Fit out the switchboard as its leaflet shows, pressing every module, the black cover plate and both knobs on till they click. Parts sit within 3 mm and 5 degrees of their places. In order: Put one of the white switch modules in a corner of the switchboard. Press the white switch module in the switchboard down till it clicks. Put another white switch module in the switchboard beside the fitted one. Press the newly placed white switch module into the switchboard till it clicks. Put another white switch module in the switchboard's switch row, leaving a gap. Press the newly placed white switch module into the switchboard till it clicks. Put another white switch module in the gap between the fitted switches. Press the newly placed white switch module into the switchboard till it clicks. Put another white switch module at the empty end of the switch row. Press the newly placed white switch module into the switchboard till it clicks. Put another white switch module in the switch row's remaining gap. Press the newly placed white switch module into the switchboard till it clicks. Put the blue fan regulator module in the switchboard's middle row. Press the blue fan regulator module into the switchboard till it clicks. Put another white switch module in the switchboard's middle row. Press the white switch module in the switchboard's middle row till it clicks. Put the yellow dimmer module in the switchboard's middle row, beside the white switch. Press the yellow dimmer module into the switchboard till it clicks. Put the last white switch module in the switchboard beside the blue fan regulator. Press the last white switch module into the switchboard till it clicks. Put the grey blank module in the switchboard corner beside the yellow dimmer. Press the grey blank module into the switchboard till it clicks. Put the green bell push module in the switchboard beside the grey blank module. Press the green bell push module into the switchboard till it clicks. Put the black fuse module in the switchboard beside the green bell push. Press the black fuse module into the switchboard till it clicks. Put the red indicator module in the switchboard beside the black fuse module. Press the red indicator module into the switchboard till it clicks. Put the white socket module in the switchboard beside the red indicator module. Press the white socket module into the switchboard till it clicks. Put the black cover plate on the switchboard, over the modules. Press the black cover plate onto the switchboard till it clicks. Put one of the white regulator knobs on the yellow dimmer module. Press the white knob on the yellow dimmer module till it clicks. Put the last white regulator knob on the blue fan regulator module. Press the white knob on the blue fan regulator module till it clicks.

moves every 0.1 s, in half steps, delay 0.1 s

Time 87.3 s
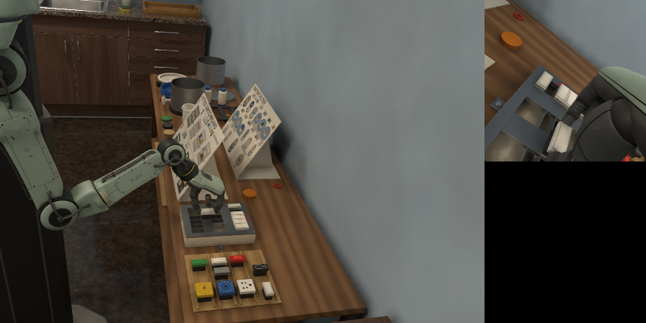C530 R498714534502600501598498521024t519525648i520583650m508553583r487549574e397686482

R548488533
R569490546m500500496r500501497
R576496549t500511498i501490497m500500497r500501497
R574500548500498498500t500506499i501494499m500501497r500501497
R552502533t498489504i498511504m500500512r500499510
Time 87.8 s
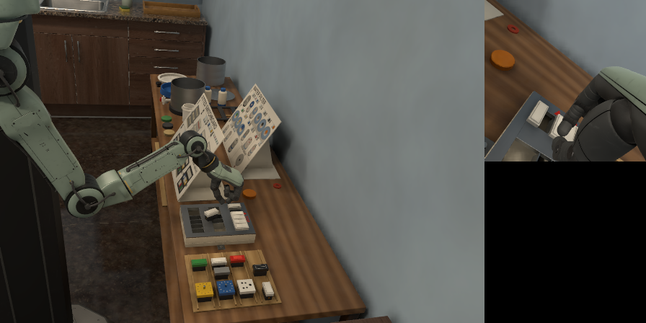C530 R515711544501600500598499521000t521545644i523565645m508553578r487550570e412681491

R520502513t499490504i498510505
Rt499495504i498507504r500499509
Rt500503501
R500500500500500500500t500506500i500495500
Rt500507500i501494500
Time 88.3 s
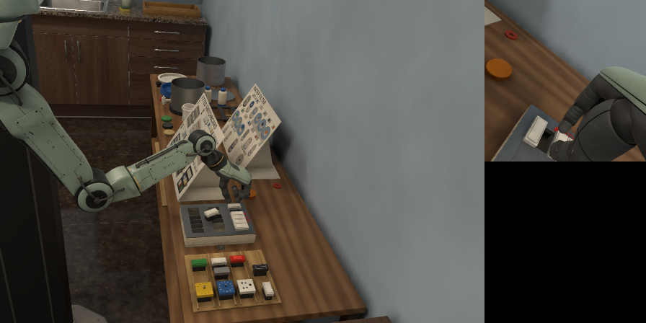C530 R519712547502600500598498522004t520539649i521573650m508553590r487548580e418678494

Ri501494500
Rt500504500i501495500
R498496498t500498500i500502500
R495484495t500493500i499507500
R485472490t500490500i499511500
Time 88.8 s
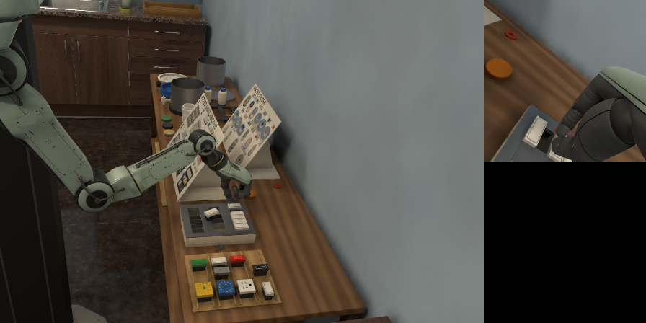C530 R519711547502600500598498522000t520544649i522567650m508553590r487548580e418678494

R465466473t500489500i498512500
R446470454t500489500i498512500
R429480440t500488500i499512500
R424490437t500488500i499511500
R435496447t500491500i500509500
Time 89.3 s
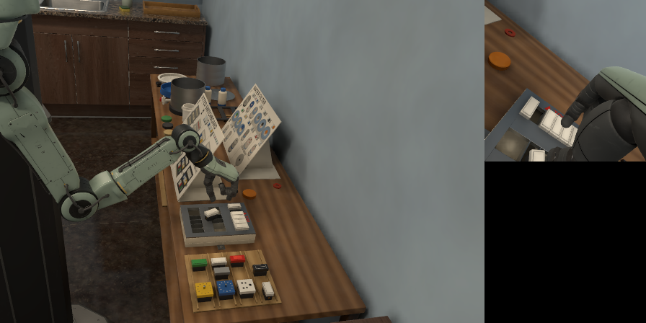C530 R506704536503600501597497522023t520528649i520585650m508553590r487548580e409682488

R454500464t500494500
R476502481
Rt500499500
R500500498500500500500
hold
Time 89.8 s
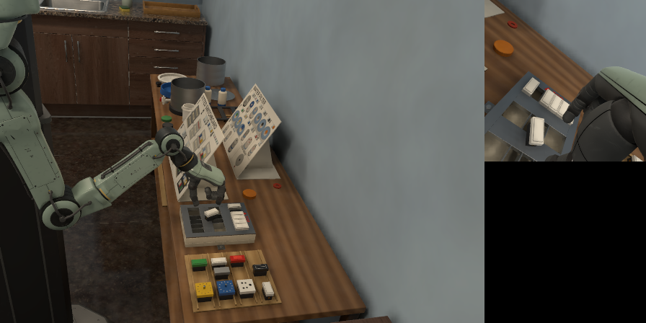C530 R497703530503600501597497522034t519520649i520592650m508553590r487548580e399685482

hold
R503510506500488500500
R508518513500476502500
R510520515500472502500
R510520515500472500500
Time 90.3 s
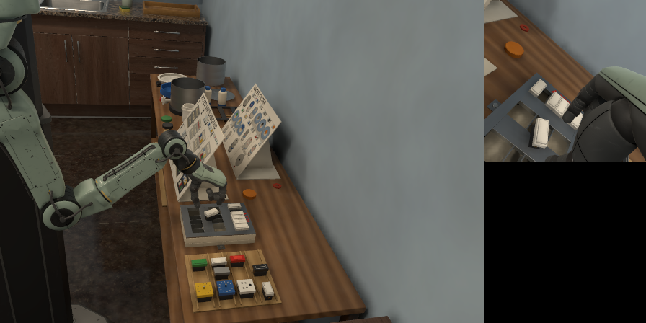C530 R498706531502600501594498534034t519520649i520592650m508553590r487548580e400685482

R508518515500472498500
R508518515502472500500
R508518515502472500500
R508520513500474500500
R505524509500484500500
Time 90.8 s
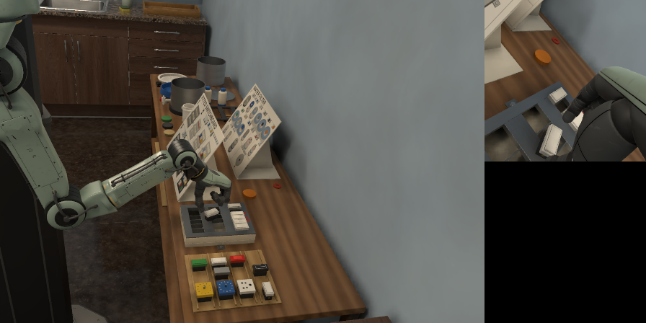C530 R501711536502600501582498558034t519520649i520592650m508553590r487548580e403684482

R502528502
R500526498
R500518498
R498510500
hold
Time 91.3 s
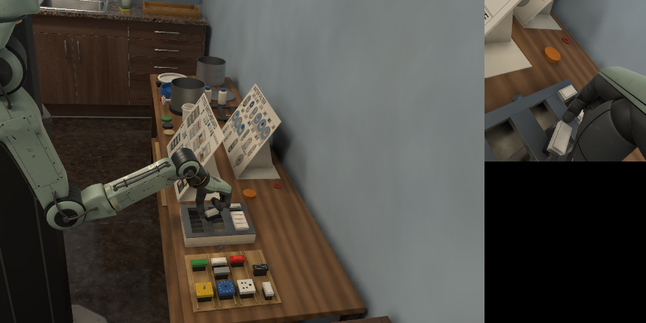C530 R501718536502600502579498561034t519520649i520592650m508553590r487548580e403685481

R500500500
hold
Rt500502500i499497500
Rt500506500i499494500
hold
Rt500505500i501493500
Rt500504500i501492500
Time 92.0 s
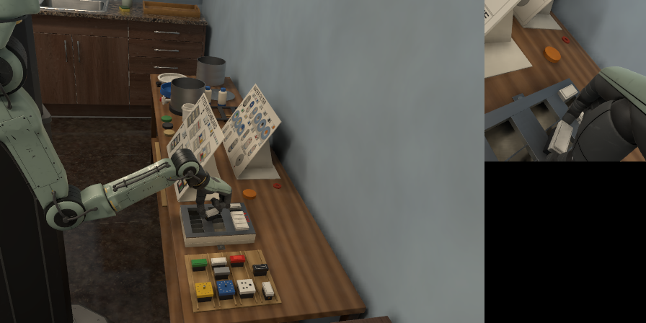C530 R501718536502600502579498561027t520524649i519588650m508553590r487548580e403685481

Rt500502499i501495499
Rt501510498i501489497m500500497r500500498
Rt501518496i502483495m500499496r500500496
R500498500t501521496i502482496
R500484500500502500500t502521496m500500496r500500496
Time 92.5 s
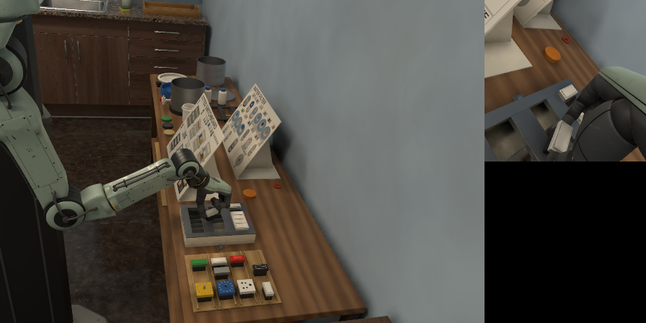C530 R501718536502600502579498561025t520525649i520584650m508553587r487548578e403685481

R504470503500506500500m500500496r500500497
R513470508500512500500t502519496i503481496m500500496r500500497
R526476516500516500500i503480495m500500496r500500497
R543486528500524500500
R555492538500532500500m500500496r500501497
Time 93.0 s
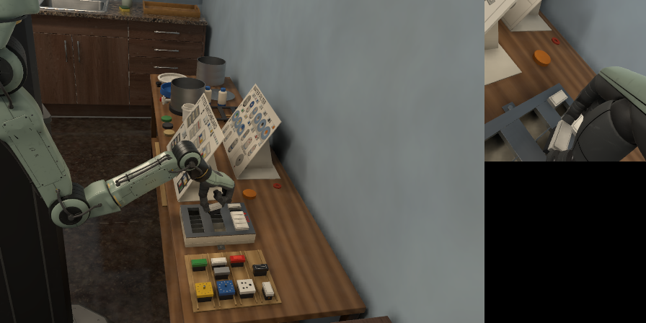C530 R504712538502600502584498554023t520526649i520585650m508552582r487548573e406683484

R561496541500534498500
R559500538500534498500i503481495m500501497r500501497
R548506531500528498500
R534510521500520498500m500501498r500501498
R517512510500512498500
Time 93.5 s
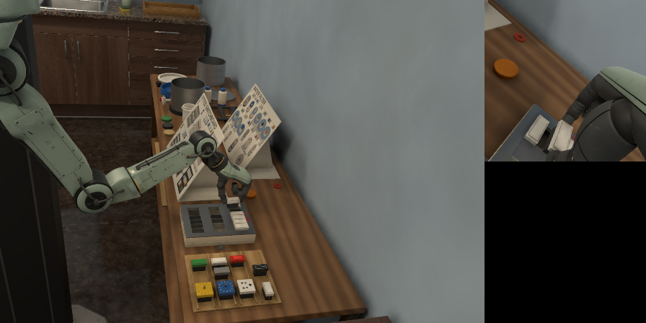C530 R520712548502600501596498527024t520526649i520584650m508553577r487550569e418677494

R506510503m500501499r499502499
hold
R498502500
hold
hold
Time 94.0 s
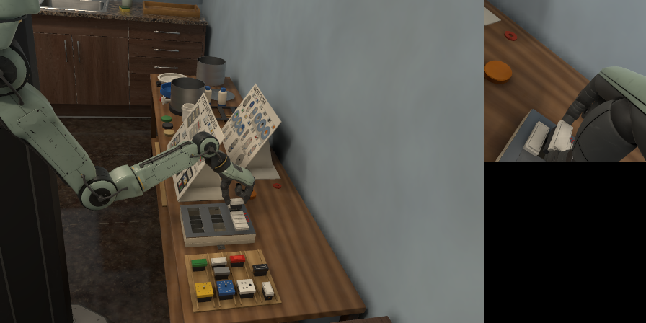C530 R522714549502600501598498522024t520526649i520584650m508554575r486552567e420677495

R502508498
R502516498500502500500
R500522498
R500524500
R500524500
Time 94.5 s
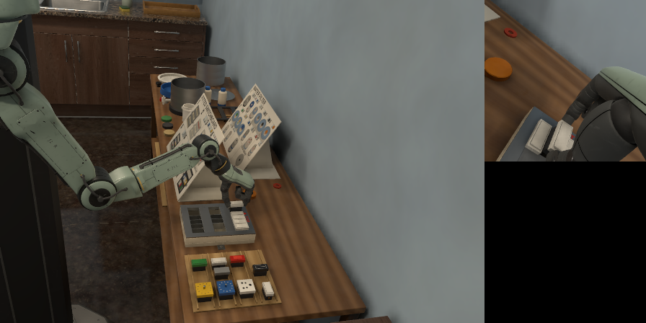C530 R522717549502600501598498521024t520526649i520584650m508554575r486552567e419677495

R498522500
R498514500
hold
R500506500
hold
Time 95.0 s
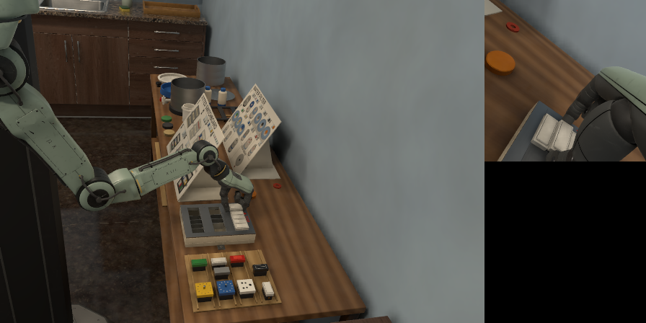C530 R522721549503600501598497521024t520526649i520584650m508554575r486552567e419677495

Rt502514497i502486497
R500500500t501505499i501495499
R500498500t500499500i500501500
hold
R500496500t500499500
R500494500i500501500
